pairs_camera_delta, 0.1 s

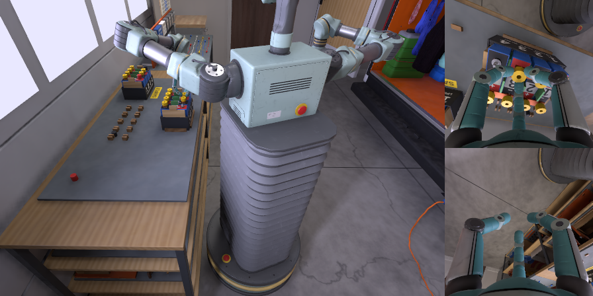R 468 -384 1249, -1 77 64, -100 0 -2, 34, tips 0 -25 146, 22 12 147, -22 12 147. L -195 -286 1230, -1 77 64, 75 43 -50, 21, tips 0 19 146, 16 -9 147, -16 -9 146. Base. Camera 729, 1 -77 -64

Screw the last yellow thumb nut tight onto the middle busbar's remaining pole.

R: position x=+0 y=+0 z=+0 rotation rx=+0.1 ry=+0.0 rz=+0.0 grip=+1 thumb thumb_x=+0 thumb_y=+0 thumb_z=+0 index index_x=+0 index_y=+1 index_z=+0 middle middle_x=-1 middle_y=+0 middle_z=+0 | L: position x=+0 y=+0 z=+0 rotation rx=-0.4 ry=+27.7 rz=+23.0 grip=-15 thumb thumb_x=+0 thumb_y=-9 thumb_z=-4 index index_x=-11 index_y=+7 index_z=-6 middle middle_x=+11 middle_y=+6 middle_z=-6 | base forward=+0 left=+0 turn_left=+0.0
